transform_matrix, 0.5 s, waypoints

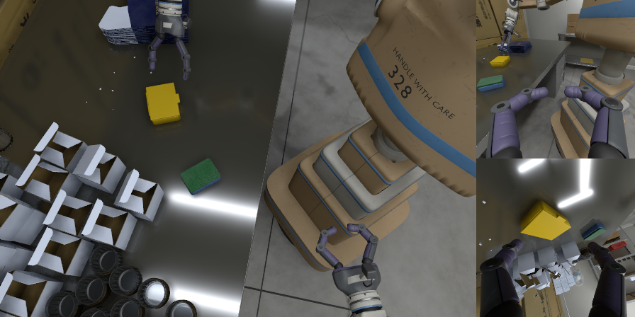R 444 -508 111, 45 49 -75, -43 85 30, 110, tips 0 -64 146, 0 63 147. L 341 97 172, -43 -87 -22, -90 43 5, 23, tips 0 21 130, 0 -19 130. Camera 622 86 932, -22 -30 -93, -83 55 2
right matrix: -0.783 -0.427 0.451 0.444 -0.183 0.852 0.490 -0.508 -0.594 0.301 -0.746 0.111; gripper: 0.110; thumb: 0.000 -0.064 0.146; index: 0.000 0.063 0.147
left matrix: -0.049 -0.900 -0.432 0.341 -0.219 0.432 -0.875 0.097 0.975 0.052 -0.218 0.172; gripper: 0.023; thumb: 0.000 0.021 0.130; index: 0.000 -0.019 0.130

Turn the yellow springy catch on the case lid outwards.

right matrix: -0.492 -0.778 0.390 0.481 -0.600 0.628 0.496 -0.524 -0.631 0.010 -0.776 0.088; thumb: 0.000 -0.063 0.146
left matrix: -0.048 -0.900 -0.433 0.342 -0.218 0.433 -0.875 0.097 0.975 0.052 -0.217 0.171; gripper: 0.025; thumb: 0.000 0.021 0.131; index: 0.000 -0.020 0.131
